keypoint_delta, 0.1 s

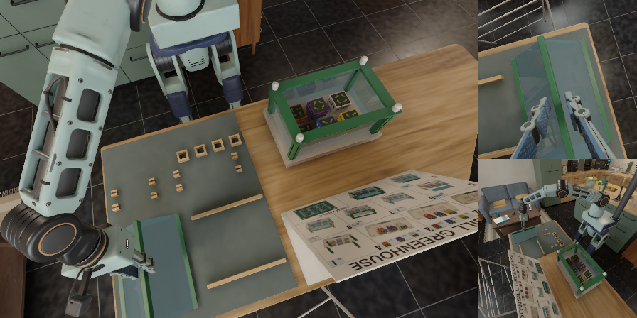R -258 578 -42, 8 97 -25, -95 0 -31, 30. Base. Camera 673, -4 93 37, 100 4 0

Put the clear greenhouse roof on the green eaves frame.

R501500501477500491523500506 B500500500
